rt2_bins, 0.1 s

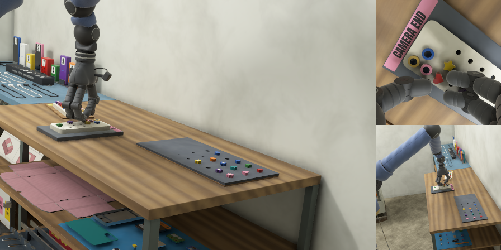R 705 -526 38, 1 0 -100, -86 51 0, 17, tips 0 -20 159, 15 20 160, -15 18 160. Base. Camera -1001 -502 429, 95 -20 -22, -18 -98 9

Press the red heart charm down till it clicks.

0 125 129 130 130 130 126 227 128 128 128 128 127 128 128 128 128 128 128 128
